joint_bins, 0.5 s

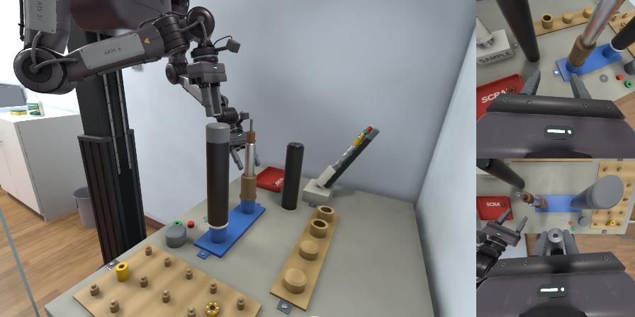R joints -8 13 -29 126 2 -104 38, 371 -108 322, 18 -3 -98, -16 -99 0, 31. L joints -11 16 -25 86 -15 -20 4, 436 48 122, 56 -47 -68, -64 -76 0, 60. Torso joints 929. Base. Camera 617 -699 420, -27 90 -34, 96 29 3

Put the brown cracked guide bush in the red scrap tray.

91 135 136 94 126 192 111 1 154 100 105 93 136 133 111 140 128 128 128 128
